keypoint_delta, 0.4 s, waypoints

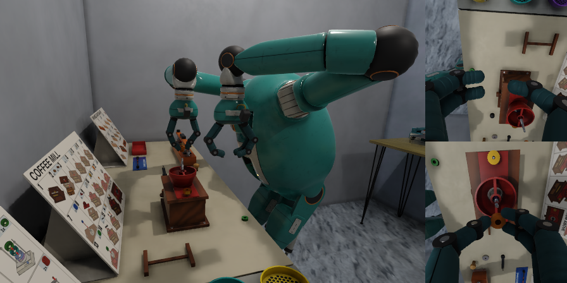R -93 205 778, -4 100 -1, -96 -4 -29, 13, tips 0 -15 145, 12 15 146, -12 15 146. L 48 190 612, -1 100 -1, -96 -1 -29, 28, tips 0 23 129, 12 -22 130, -12 -22 130. Base. Camera 442, 0 24 97, 100 -2 0

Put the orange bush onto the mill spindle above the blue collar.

R504520491483500497508500504t500505498i500496499m500495498 L500500500496499499504499501t500500501i500499500m500500500 B500500500
